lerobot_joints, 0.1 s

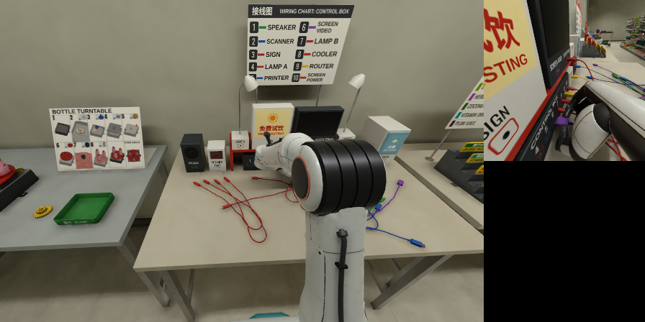R joints -4 21 106 -84 51 144, 743 -109 35, 61 -3 -80, -2 -100 2, 5, tips 22 47 155, 25 83 157, 9 64 89, -14 62 80, -31 60 72. Torso joints 341. Base. Head -3 37. Camera 28 152 622, 80 -4 -60, -5 -100 0
{"j1.pos": -3.6, "j2.pos": 21.2, "j3.pos": 106.2, "j4.pos": -83.9, "j5.pos": 51.3, "j6.pos": 144.4, "grip.pos": 4, "thumb_x.pos": 22.3, "thumb_y.pos": 47.1, "thumb_z.pos": 154.6, "index_x.pos": 25.3, "index_y.pos": 82.6, "index_z.pos": 157.4, "middle_x.pos": 9.1, "middle_y.pos": 63.8, "middle_z.pos": 88.7, "ring_x.pos": -14.0, "ring_y.pos": 61.7, "ring_z.pos": 79.5, "little_x.pos": -31.3, "little_y.pos": 59.7, "little_z.pos": 71.7, "t1.pos": 340.8, "forward.pos": 0.0, "left.pos": 0.0, "turn_left.pos": 0.0, "pan.pos": -2.9, "tilt.pos": 36.9}

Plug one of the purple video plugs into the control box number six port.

{"j1.pos": -3.5, "j2.pos": 19.7, "j3.pos": 108.1, "j4.pos": -83.7, "j5.pos": 50.9, "j6.pos": 145.0, "grip.pos": 0, "thumb_x.pos": 26.8, "thumb_y.pos": 66.1, "thumb_z.pos": 146.5, "index_x.pos": 28.8, "index_y.pos": 64.1, "index_z.pos": 147.4, "middle_x.pos": 9.0, "middle_y.pos": 63.7, "middle_z.pos": 88.8, "ring_x.pos": -14.2, "ring_y.pos": 61.8, "ring_z.pos": 79.6, "little_x.pos": -31.5, "little_y.pos": 59.7, "little_z.pos": 70.9, "t1.pos": 340.7, "forward.pos": 0.2, "left.pos": 0.0, "turn_left.pos": 0.0, "pan.pos": -2.9, "tilt.pos": 36.9}
